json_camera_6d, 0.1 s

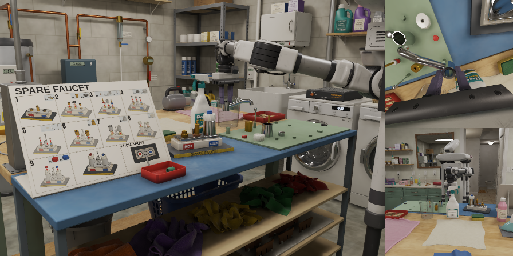R 144 -117 1456, 2 98 20, -84 13 -53, 31. Base. Camera 1208, 1 -98 -21
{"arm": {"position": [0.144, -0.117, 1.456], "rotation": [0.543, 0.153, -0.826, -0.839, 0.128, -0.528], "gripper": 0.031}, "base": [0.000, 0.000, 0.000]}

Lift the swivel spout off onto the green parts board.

{"arm": {"position": [0.156, -0.089, 1.484], "rotation": [0.621, 0.137, -0.772, -0.783, 0.152, -0.603], "gripper": 0.001}, "base": [0.000, 0.000, 0.000]}
